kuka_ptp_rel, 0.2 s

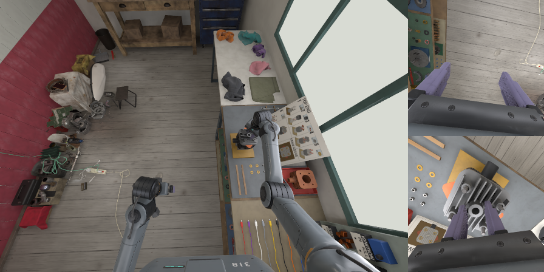R joints 25 4 9 65 -21 -91 61, 570 -301 216, 0 0 -100, 76 65 0, 34. L joints -29 7 -11 135 1 -105 12, 251 200 288, 0 0 -100, 0 100 0, 94. Torso joints 778. Base. Head -2 66. Camera 219 -2 1008, 40 -1 -92, -3 -100 0

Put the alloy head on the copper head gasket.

R: PTP_REL {A1 -0.05, A2 -0.01, A3 0.02, A4 0.06, A5 -0.01, A6 -0.03, A7 0.00}
R: GRIP(44.4)
